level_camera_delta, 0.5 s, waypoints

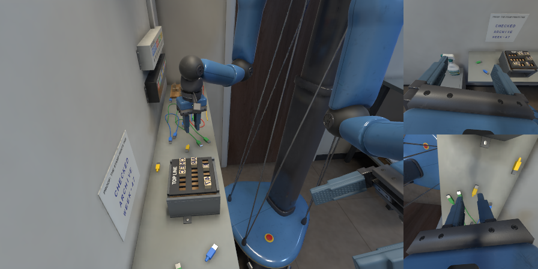R -51 426 625, -6 100 2, -92 -5 -40, 30. L 173 260 146, -91 42 -5, 1 16 99, 94. Base. Camera 552, -2 59 80, 100 3 0

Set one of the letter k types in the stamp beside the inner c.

R448511696508450494500 L500500500 B500500500
